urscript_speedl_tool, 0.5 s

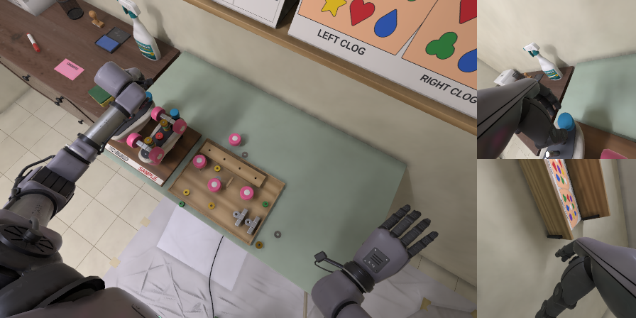R 368 570 43, 82 44 36, 18 -80 57, 96, tips 15 -12 123, 26 105 124, 5 106 125, -16 106 122, -40 102 103. L -342 701 528, 2 100 0, 26 0 -97, 36, tips 14 -21 124, 23 -74 125, 5 -70 125, -12 -42 59, -28 -39 53. Base. Head 33 69. Camera 869, 0 93 36, 100 0 0

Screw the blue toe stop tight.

speedl(in_tool([0.000, 0.000, 0.000, 0.00, 0.00, 0.00]), a=5) # right
rq_move(0) # right
set_thumb([0.000, 0.000, 0.000]) # right
set_index([0.000, 0.000, 0.000]) # right
set_middle([0.000, 0.000, 0.000]) # right
set_ring([0.000, 0.000, 0.000]) # right
set_little([0.000, 0.000, 0.000]) # right
speedl(in_tool([-0.003, -0.002, 0.001, 0.01, 0.00, -1.84]), a=5) # left
rq_move(161) # left
set_thumb([0.001, -0.002, 0.000]) # left
set_index([0.001, 0.003, 0.000]) # left
set_middle([0.000, 0.000, 0.000]) # left
set_ring([0.001, 0.002, 0.009]) # left
set_little([-0.001, 0.002, 0.007]) # left
set_base([0.000, 0.000, 0.000])
set_head([0.00, 0.00])
